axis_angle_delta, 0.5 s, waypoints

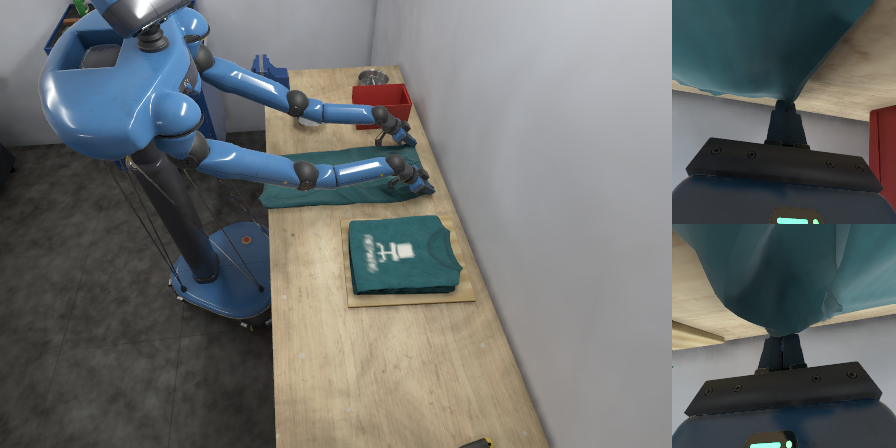R 873 -154 909, 73 -1 -68, 1 100 0, 7. L 877 111 909, 73 -1 -68, 1 100 0, 2. Base. Camera 344 -1028 1991, 11 57 -81, 99 -15 3

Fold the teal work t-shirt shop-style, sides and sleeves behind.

right position: 1.4 0.0 -0.2; rotation: -0.31 -0.94 0.14 0.1; gripper: 1.9
left position: 0.4 0.0 -0.1; gripper: 1.4
base: 0.1 0.0 0.0
